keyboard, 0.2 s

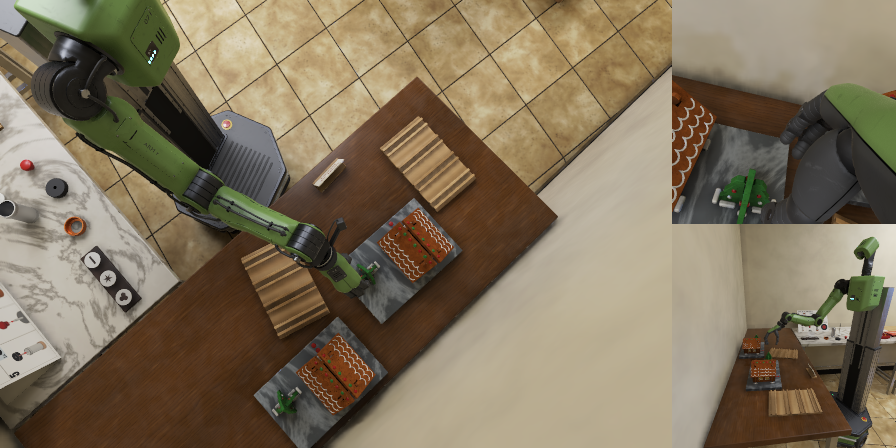R 52 1216 74, 25 95 18, 51 3 -86, 56, tips 12 16 125, 21 91 125, 4 83 125, -12 84 122. Base. Camera 1397, 0 99 16, 100 0 0

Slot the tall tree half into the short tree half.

> a19 r32 w11 k1 x1
